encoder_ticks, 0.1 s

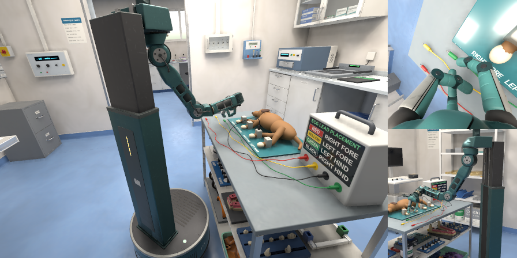R joints 37 24 81 70 -89 105, 548 -134 67, 36 36 -86, -58 -63 -51, 27, tips 0 29 106, 16 9 152, -16 9 153. Torso joints 622. Base. Camera -553 -673 518, 72 55 -42, 59 -81 -5
2473,2318,2968,2843,1036,3242,27,0,29,106,16,9,152,-16,9,153,622,0,0,2048

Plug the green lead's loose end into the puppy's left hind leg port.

2481,2319,2940,2872,1034,3225,27,0,29,106,16,9,152,-16,10,153,622,0,0,2048
